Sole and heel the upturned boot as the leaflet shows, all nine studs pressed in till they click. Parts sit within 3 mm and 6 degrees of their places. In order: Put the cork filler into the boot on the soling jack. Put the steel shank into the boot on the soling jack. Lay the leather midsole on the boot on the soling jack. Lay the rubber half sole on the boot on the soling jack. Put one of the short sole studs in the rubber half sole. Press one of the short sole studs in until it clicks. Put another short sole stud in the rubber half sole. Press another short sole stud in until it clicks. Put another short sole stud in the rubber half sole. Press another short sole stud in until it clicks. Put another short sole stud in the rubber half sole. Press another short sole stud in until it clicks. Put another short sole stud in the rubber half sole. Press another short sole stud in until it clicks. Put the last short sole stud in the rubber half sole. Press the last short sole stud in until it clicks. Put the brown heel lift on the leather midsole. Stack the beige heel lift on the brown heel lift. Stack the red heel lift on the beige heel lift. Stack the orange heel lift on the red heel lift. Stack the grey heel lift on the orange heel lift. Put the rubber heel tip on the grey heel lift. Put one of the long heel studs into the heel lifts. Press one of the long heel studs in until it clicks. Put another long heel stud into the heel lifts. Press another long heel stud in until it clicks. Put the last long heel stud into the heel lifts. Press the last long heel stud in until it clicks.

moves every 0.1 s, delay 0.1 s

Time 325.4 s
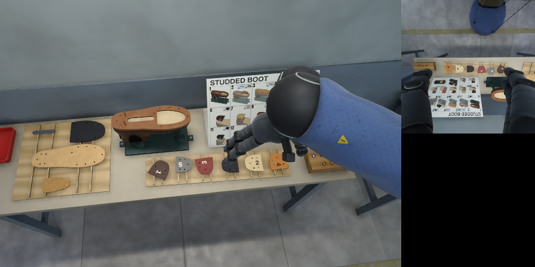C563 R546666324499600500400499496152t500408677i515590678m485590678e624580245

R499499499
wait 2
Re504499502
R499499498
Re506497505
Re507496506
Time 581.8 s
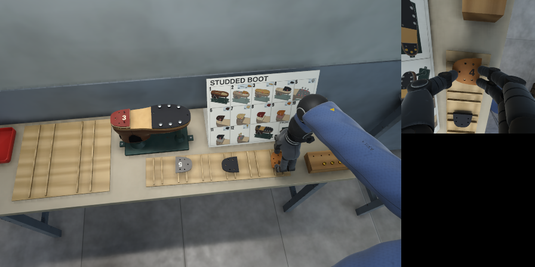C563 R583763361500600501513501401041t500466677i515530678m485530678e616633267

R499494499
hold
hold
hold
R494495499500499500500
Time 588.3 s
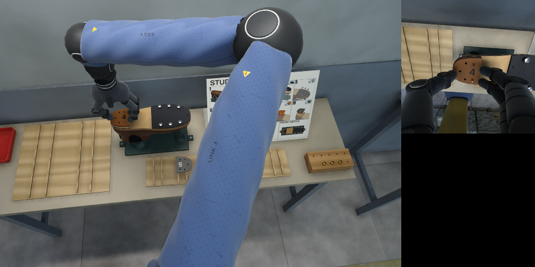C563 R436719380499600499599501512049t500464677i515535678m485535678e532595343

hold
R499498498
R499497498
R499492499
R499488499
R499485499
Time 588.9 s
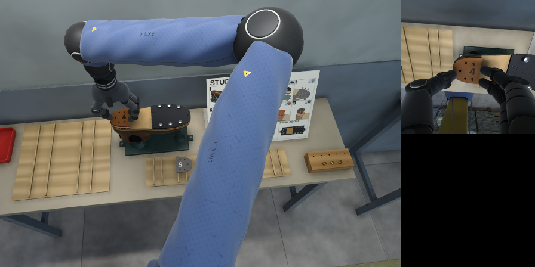C563 R436718380499600499599501512050t500464677i515535678m485536678e532594342

R499486498
R499491499
hold
hold
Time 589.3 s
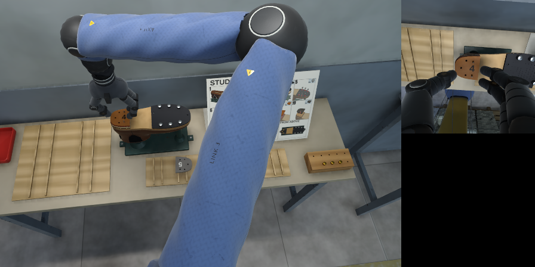C563 R436713379499600499599501512050t500464677i515535678m485536678e533592341

hold
R500499497500502499500t500499500
R502498495500504499500
R505498492501508500500e507500497
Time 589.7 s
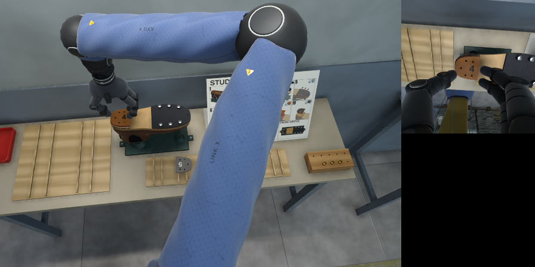C563 R437713379500600499599500511050t500463677i515535678m485536678e533592341

R508498489501512500500
R510499486500516500500
R511499484499518500500
R512499484500519500500
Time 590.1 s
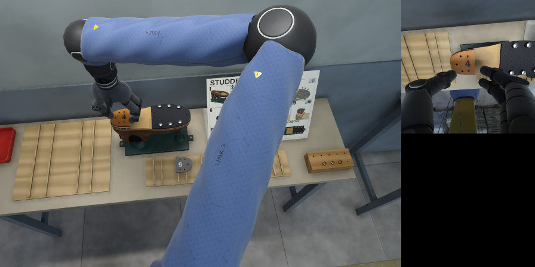C563 R440713376500600500600500495050t500463677i515535678m485536678e537592340

R512499484500519500500
R512499484500519500500e513500493
R511499484499519499500e509486491
R511499485499519499500e508489492
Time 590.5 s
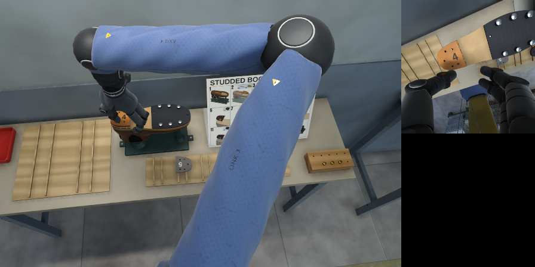C563 R446713369499600500594501467050t500463677i515535678m485536678e544593337

R511500485500519500500e514498492
R512501486500519500500e517506493
R512501487500519500500
R512502487499519500500
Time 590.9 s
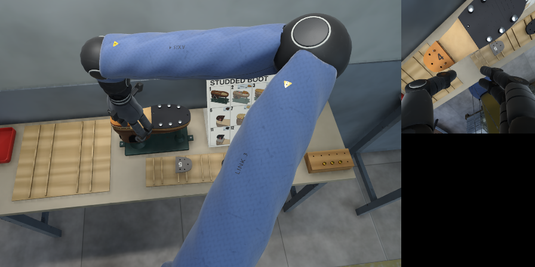C563 R451713364500600500581500442050t500463677i515535678m485536678e549590333

R511502487499519500500
R511503488500519499500
R510503489500518499500
R510504489500519500500e513506494
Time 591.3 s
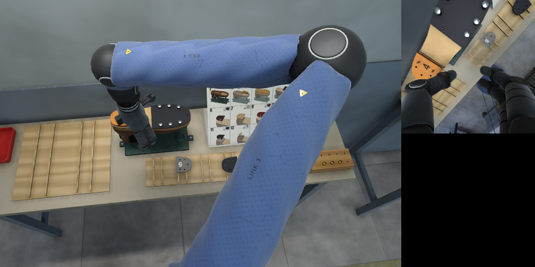C563 R456715359500600500562500421050t500463677i515535678m485536678e555593331

R511504490500519500500
R511505491500519500500
R511506491500519500500
R511506492500519499500
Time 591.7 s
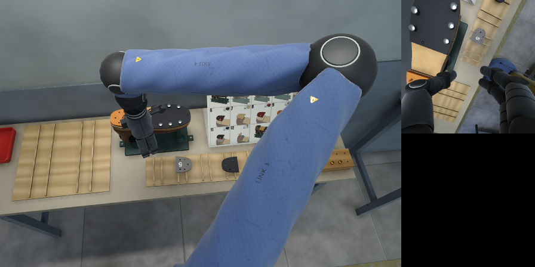C563 R462718355499600500534500406050t500463677i515535678m485536678e562597328

R510507493499519499500
R509508494499519500500e510509495
R509508494500518500500e512508494
R510508495501518500500e511509494
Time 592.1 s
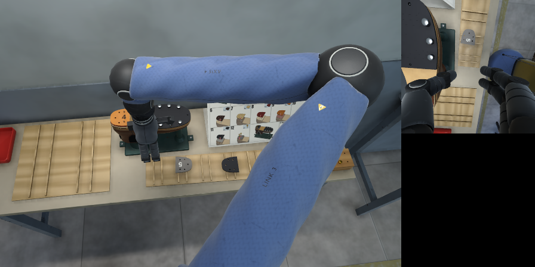C563 R467721352500600499507499400050t500463677i515535678m485536678e566600326

R510509495500519500500
R510510496500519500500
R509511497500519500500
R509512498500519499500
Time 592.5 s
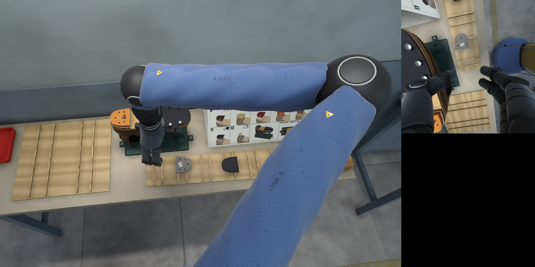C563 R471725351500600500482500402050t500463677i515535678m485536678e569603324

R509512500500519499500
R509513500500519500500e507511496
R509513500500519500500e507510496
R509514501500519500500e508511496
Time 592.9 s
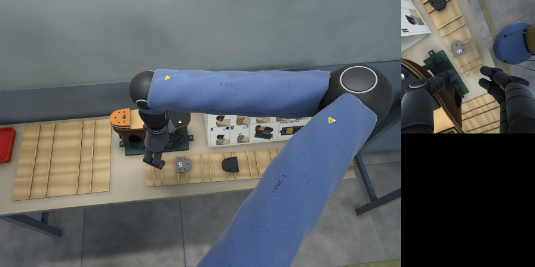C563 R475731351500600500456500410050t500463677i515535678m485536678e572608323

R508515502501519500500
R508516503501519500500
R508516503500519500500
R509515503500519500500
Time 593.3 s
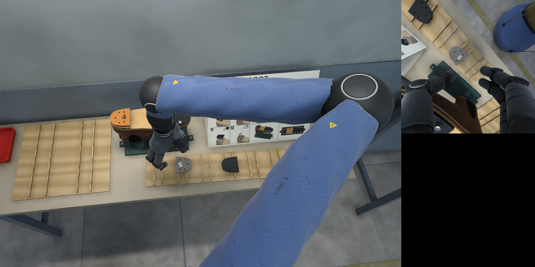C563 R479738352500600500432500426050t500463677i515535678m485536678e574612323

R508516503500519500500
R508515503501518500500e505511497
R508516503501519500500e505510497
R508516503500519500500e507516496
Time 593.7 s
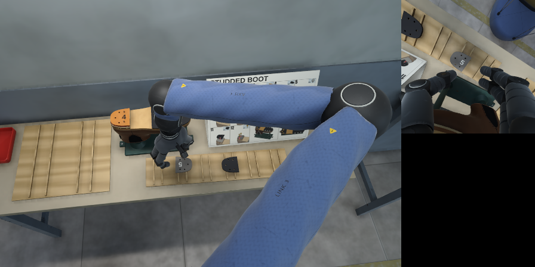C563 R482745354500600500415500448050t500463677i515535678m485536678e576617322

R508517503500519500500e508523495
R509518503500519500500e508519495
R509518503501518500500e507516495
R507520502501517499500e504514498
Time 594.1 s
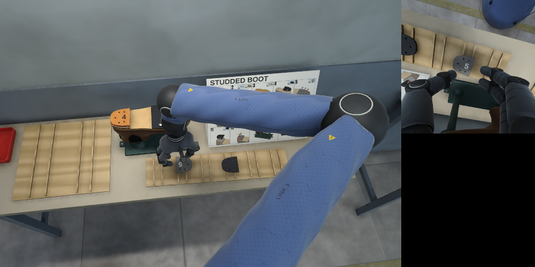C563 R486753356500600499403500474050t500463677i515535678m485536678e579624320

R506524501500516499500
R504519502500510500500
R502514500
R500506499501501500500
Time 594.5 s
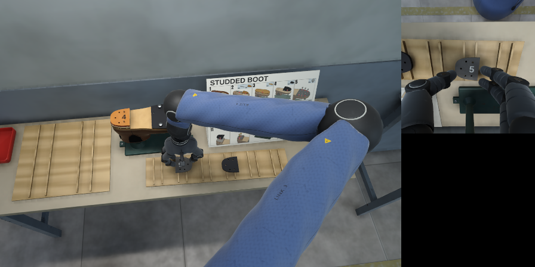C563 R489763358500600499400500496050t500463677i515535678m485536678e579630320

hold
hold
hold
R499503500
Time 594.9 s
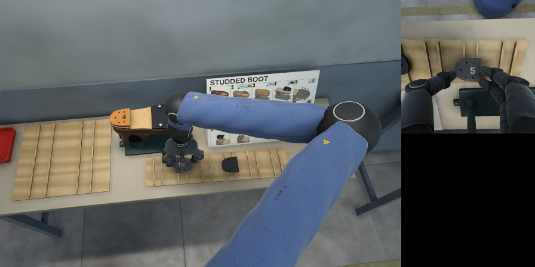C563 R489765358500600500400500497050t500463677i515535678m485536678e579631320

R498507500
R498509499
R499508499
R499504499
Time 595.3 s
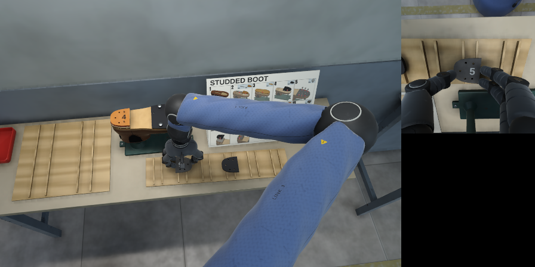C563 R489767358500600500400500496050t500463677i515535678m485536678e578633321

hold
R499499499
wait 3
Rt500505500i500495500m500495500
hold
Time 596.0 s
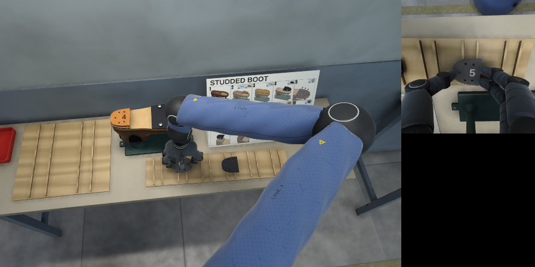C563 R489769358500600500400500496051t500463677i515535678m485536678e578634321

Rt500505500i500500501m500499500
Rt500505500i500502500m500502500
Rt500503499i500498499m500498499
Rt500505499i500495499m500494499
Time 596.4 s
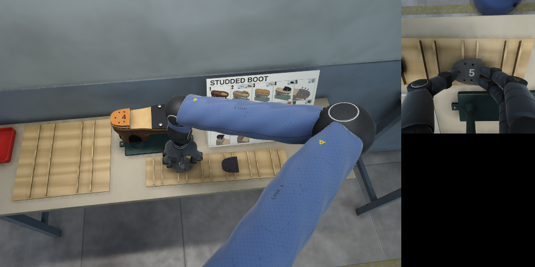C563 R489769358500600500400500496045t500466677i515534679m485534678e578634321

R499498499t500506498i500494499
R499494499t500505498
R499489499t500505498
R499483499t500506499i500496499m500496499e503492497
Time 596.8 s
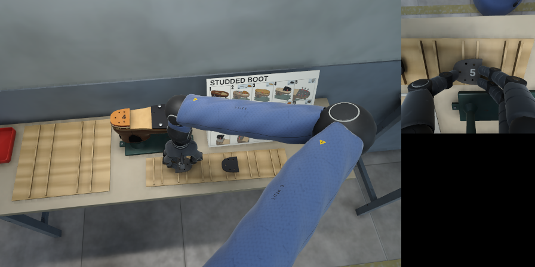C563 R489768358500600500400500496041t500468676i515531678m485531678e578633321

R499483499t500506499i500495499m500495499e502490498
R499486499
R499491500
R499496499
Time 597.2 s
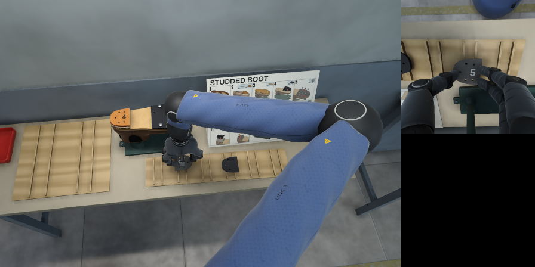C563 R489762358500600500400500496041t500468676i515531678m485531678e579629320

R499498499
hold
hold
R498497498500498500500
R497495498500495500500
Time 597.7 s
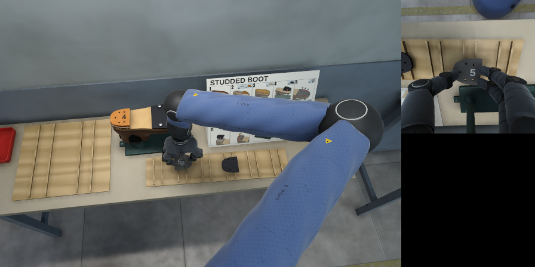C563 R489761358500600500400500496041t500468676i515531678m485531678e579629320

R495491497500492500500
R493488496500488500500
R491484495500484500500
R490483495500482500500
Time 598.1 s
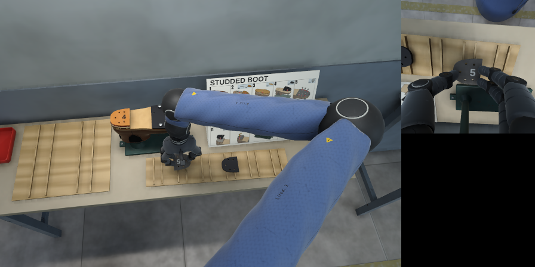C563 R487759357500600500401500485041t500468676i515531678m485531678e579628321

R489482495500481500500e495489503
R490482495500481500500e494489503
R490481494500481500500e496488502
R489481494500481500500
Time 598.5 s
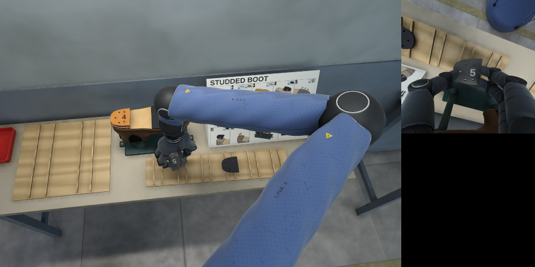C563 R483751355500600500410500455041t500468676i515531678m485531678e576622322

R489482495500481500500
R489483495499481500500
R490482495499481500500
R490483495500481500500
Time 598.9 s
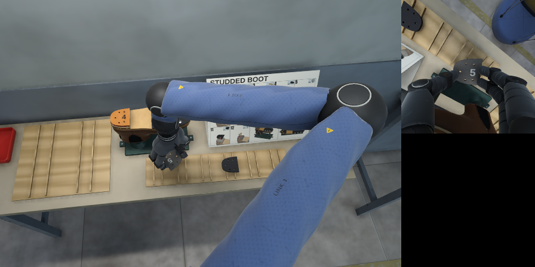C563 R479744353500600500424500435041t500468676i515531678m485531678e575618323

R489483496500481500500
R489483497500481499500e493489504
R489483497500481499500e492488504
R489484498500482500500e495489502
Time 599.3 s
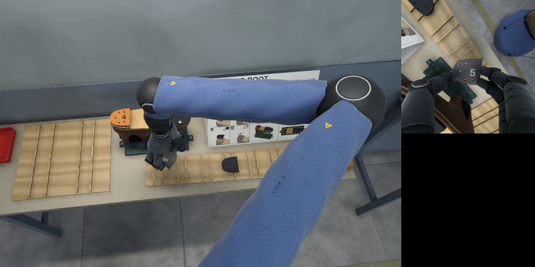C563 R475738352500600500445500416041t500468676i515531678m485531678e572614324

R489484498500482500500
R489484498500481500500
R489484499500481500500
R488485500500481500500
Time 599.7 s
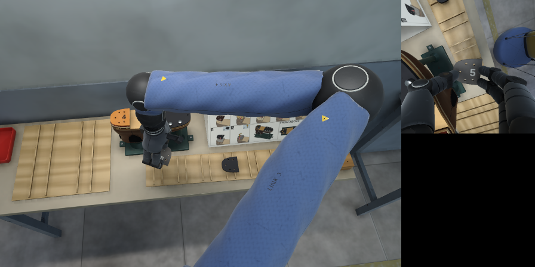C563 R471732352500600500470500405041t500468676i515531678m485531678e569609326

R488486500500481500500
R488486501500481500500e493490503
R489486502500481500500e494489502
R489487502500481500500e492492503
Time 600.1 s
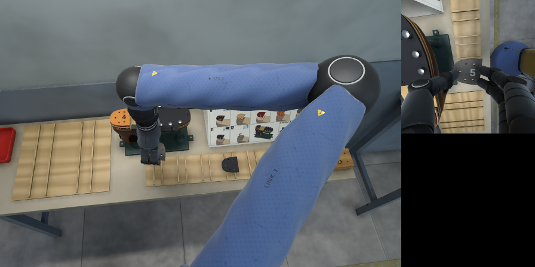C563 R467726352500600500498500400041t500468676i515531678m485531678e565605327

R488487502500481500500e493493503
R488487504500481500500e493491503
R488488505500481500500
R488489505500481500500
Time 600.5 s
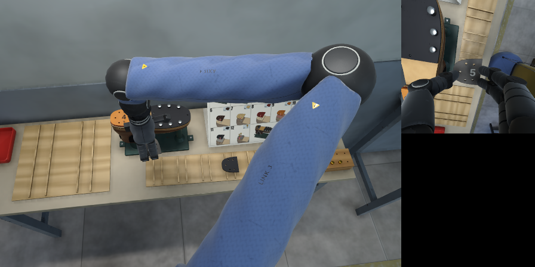C563 R462721354500600500526500404041t500468676i515531678m485531678e561600329

R488489506500482500500
R488489507500482500500
R487490508500481500500
R487490509500481500500
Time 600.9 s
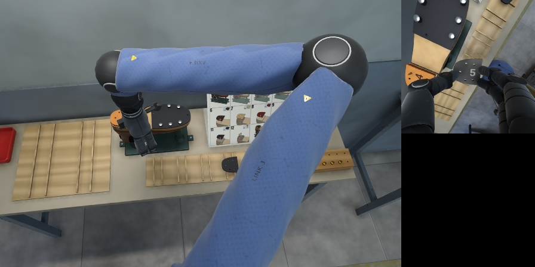C563 R457716357500600499555499416041t500468676i515531678m485531678e555596332

R487491509500481500500e490493504
R487492510501481501500e490492503
R487492512501481501500
R487493512500482500500
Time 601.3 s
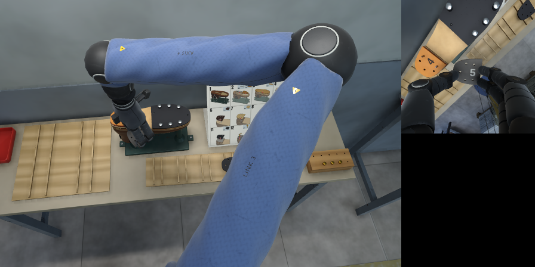C563 R452714361500600499574500432041t500468676i515531678m485531678e551593333

R487493513500481500500
R487493513501481500500
R487493513501481500500
R487493513500481500500
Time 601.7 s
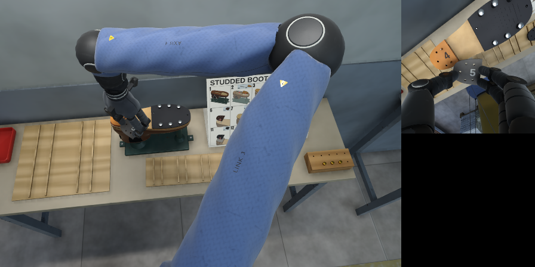C563 R447711367500600499590500455041t500468676i515531678m485531678e545591336

R487494513500481500500
R487494513501481500500e485494505
R487495513501482501500e485494504
R487497513500482501500
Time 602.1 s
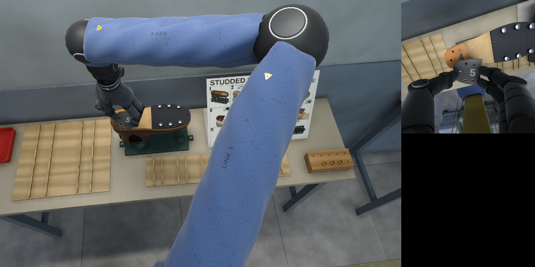C563 R442709373500600499598500482041t500468676i515531678m485531678e539588338

R487501512500482500500
R489504511501485500500
R492508506501490500500
R497510501
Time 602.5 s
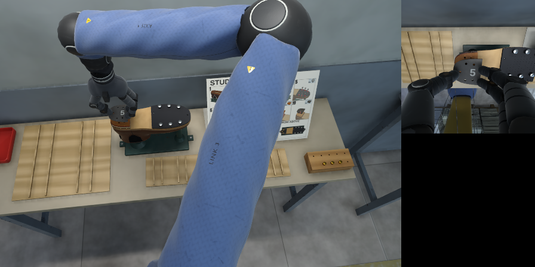C563 R437710379500600499600500508041t500468676i515531678m485531678e532587340

R499506499
hold
hold
R498498498500499500500
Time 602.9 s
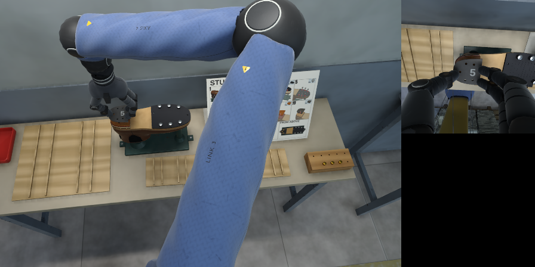C563 R436713380500600499599500511041t500468676i515531678m485531678e531589341

hold
R499499499
hold
R500502500
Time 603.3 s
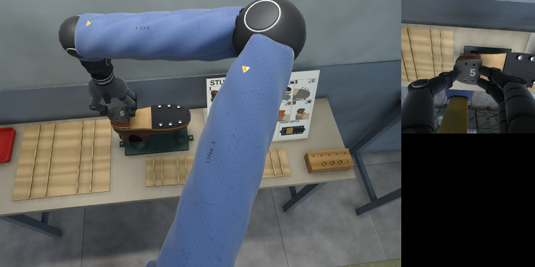C563 R436713379500600499599500512041t500468676i515531678m485531678e531589341

R499504500501500499500
R499506499
R498507498
R499508498
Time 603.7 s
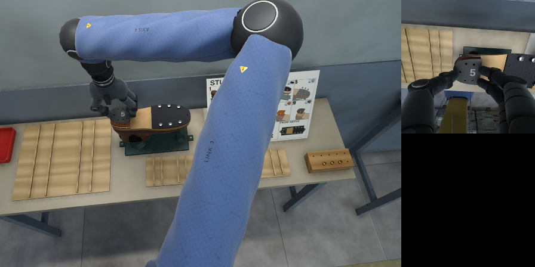C563 R436715380501600500599500512041t500468676i515531678m485531678e530589342

R499507499
hold
hold
hold
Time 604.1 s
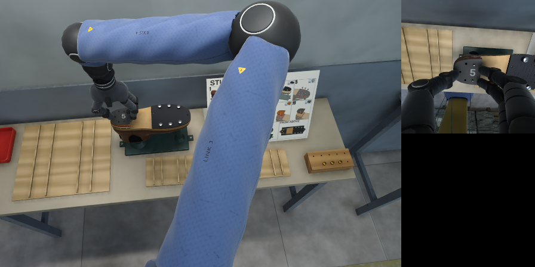C563 R436718380500600500599500512041t500468676i515531678m485531678e530591342

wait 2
Rt500504499i500497499m500497499
Rt500499500i500501500m500501500
Rt500495500i500504500m500504500
Rt500494500i500505500m500505500
hold
